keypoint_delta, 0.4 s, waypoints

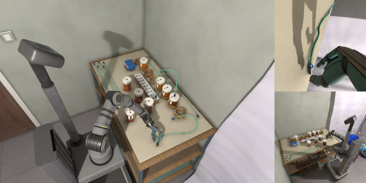R 144 1149 592, -7 64 -76, 99 -7 -15, 14, tips 13 21 104, 13 57 105, 5 36 63. Base. Camera 1187, 0 73 68, 100 0 0

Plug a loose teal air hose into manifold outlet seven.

R490513502496501500505501499t500500500i500500500m500500500
